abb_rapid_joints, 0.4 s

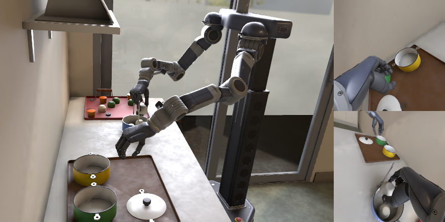R joints 12 40 -50 78 45 -62 0, 534 61 139, -10 24 -97, 75 65 9, 25, tips 15 19 124, 15 73 125, 6 45 62, -10 43 56, -22 41 51. L joints 45 67 -51 25 80 -47 -44, 687 496 144, 17 -6 -98, -98 8 -17, 24, tips 15 -27 124, 21 -66 125, 4 -66 125, -13 -67 121, -28 -69 109. Torso joints 673. Base. Camera 891 1442 706, -31 -88 -37, -95 30 9
T_ROB_R: MoveAbsJ [11.8,40.4,-50.1,78.0,45.1,-62.4,0.3], vmax, fine, tool0;
T_ROB_R: g_MoveTo 25.4;
T_ROB_R: Set_thumb [15.0,18.8,124.1];
T_ROB_R: Set_index [15.5,73.3,125.1];
T_ROB_R: Set_middle [6.3,45.1,62.4];
T_ROB_R: Set_ring [-10.0,43.2,55.9];
T_ROB_R: Set_little [-21.8,41.5,51.3];
T_ROB_L: MoveAbsJ [45.2,67.4,-51.4,25.3,79.8,-47.0,-44.3], vmax, fine, tool0;
T_ROB_L: g_MoveTo 24.4;
T_ROB_L: Set_thumb [15.3,-26.7,124.1];
T_ROB_L: Set_index [20.8,-66.2,125.3];
T_ROB_L: Set_middle [4.1,-66.1,124.8];
T_ROB_L: Set_ring [-12.6,-67.1,121.2];
T_ROB_L: Set_little [-28.0,-69.1,109.0];
Set_torso [672.9];
Set_base [0.0,0.0,0.0];

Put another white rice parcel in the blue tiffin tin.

T_ROB_R: MoveAbsJ [12.3,37.1,-51.4,73.2,45.4,-55.7,-4.2], vmax, fine, tool0;
T_ROB_R: g_MoveTo 9.8;
T_ROB_R: Set_thumb [17.0,33.8,121.1];
T_ROB_R: Set_index [17.0,59.0,122.3];
T_ROB_R: Set_middle [6.3,44.3,63.0];
T_ROB_R: Set_ring [-10.2,43.5,55.6];
T_ROB_R: Set_little [-21.4,41.5,51.4];
T_ROB_L: MoveAbsJ [45.1,67.4,-51.3,25.0,79.9,-47.0,-44.6], vmax, fine, tool0;
T_ROB_L: g_MoveTo 24.5;
T_ROB_L: Set_thumb [15.3,-26.8,124.1];
T_ROB_L: Set_index [20.8,-66.8,125.7];
T_ROB_L: Set_middle [4.2,-65.6,124.8];
T_ROB_L: Set_little [-27.9,-69.8,108.9];
Set_base [0.0,0.1,0.0];
